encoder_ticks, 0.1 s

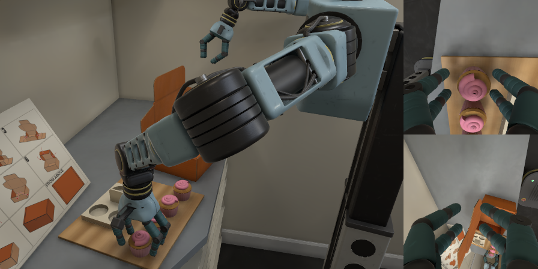R joints 114 86 -110 115 -84 66 24, 478 -333 1165, 36 26 -90, -93 -1 -38, 28, tips 19 -22 131, 19 22 131, -19 21 131, -19 -21 131. L joints 77 72 -114 105 -105 56 38, 386 355 905, 0 0 -100, 100 -1 0, 64, tips 19 40 131, 19 -40 131, -19 -40 131, -19 39 131. Torso joints 852. Base. Camera 71 848 1463, 30 -84 -45, -93 -35 3
3343,3031,792,3354,1095,2801,2322,28,19,-22,131,19,22,131,-19,21,131,-19,-21,131,2920,2867,749,3240,849,2683,2481,64,19,40,131,19,-40,131,-19,-40,131,-19,39,131,852,0,0,2048

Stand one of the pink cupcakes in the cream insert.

3343,3032,792,3354,1095,2801,2322,28,19,-22,131,19,22,131,-19,22,131,-19,-22,131,2918,2867,748,3240,846,2681,2482,61,19,38,131,19,-37,131,-19,-37,131,-19,37,131,852,0,0,2048
